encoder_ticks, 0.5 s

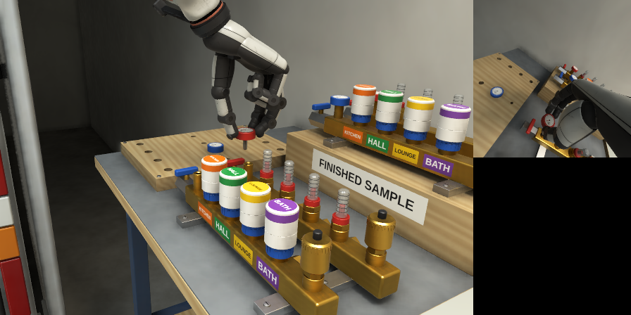R joints 16 5 103 -5 41 -19, 650 -134 996, 0 0 -100, 98 -19 0, 30, tips 22 41 177, 34 92 178, 9 91 178, -14 60 79, -31 59 72. Torso joints 402. Base. Camera 153 -672 1202, 62 70 -34, 75 -66 2
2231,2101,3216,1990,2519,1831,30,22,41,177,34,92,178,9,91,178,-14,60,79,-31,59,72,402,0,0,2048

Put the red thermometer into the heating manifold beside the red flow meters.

2271,2098,3233,2029,2511,1768,15,22,57,173,33,84,176,9,84,175,-14,60,79,-30,59,72,403,0,0,2048
